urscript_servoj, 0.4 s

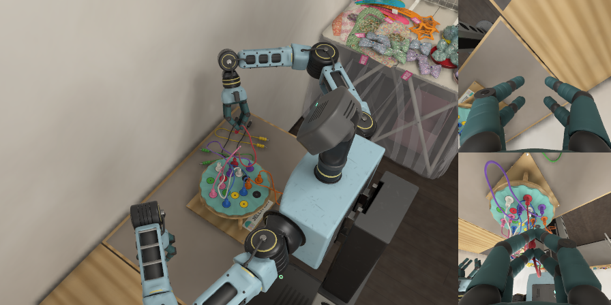R joints 101 45 -98 87 -51 96 -10, 434 -159 293, -43 32 -85, -60 -80 0, 0, tips 18 -4 132, 19 6 133, -19 5 132, -19 -7 132. L joints 76 88 -73 128 -89 92 87, 363 337 230, 0 0 -100, 68 73 0, 30, tips 18 23 131, 19 -23 131, -19 -23 131, -19 23 131. Torso joints 752. Base. Camera -99 628 1360, 36 -50 -79, -81 -59 0
servoj([1.7597, 0.7865, -1.7110, 1.5232, -0.8867, 1.6811, -0.1718]) # right
rq_move(255) # right
set_thumb([0.018, -0.004, 0.132]) # right
set_index([0.019, 0.006, 0.133]) # right
set_middle([-0.019, 0.005, 0.132]) # right
set_ring([-0.019, -0.007, 0.132]) # right
servoj([1.3187, 1.5328, -1.2760, 2.2290, -1.5547, 1.6106, 1.5164]) # left
rq_move(187) # left
set_thumb([0.018, 0.023, 0.131]) # left
set_index([0.019, -0.023, 0.131]) # left
set_middle([-0.019, -0.023, 0.131]) # left
set_ring([-0.019, 0.023, 0.131]) # left
set_torso([0.752])
set_base([0.000, 0.000, 0.0000])

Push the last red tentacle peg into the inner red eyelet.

servoj([1.7383, 0.4255, -1.6798, 1.2036, -0.9265, 1.8532, -0.4627]) # right
set_thumb([0.018, 0.019, 0.118]) # right
set_index([0.019, -0.030, 0.107]) # right
set_middle([-0.019, -0.029, 0.109]) # right
set_ring([-0.019, 0.025, 0.110]) # right
servoj([1.3187, 1.5344, -1.2759, 2.2297, -1.5534, 1.6096, 1.5155]) # left
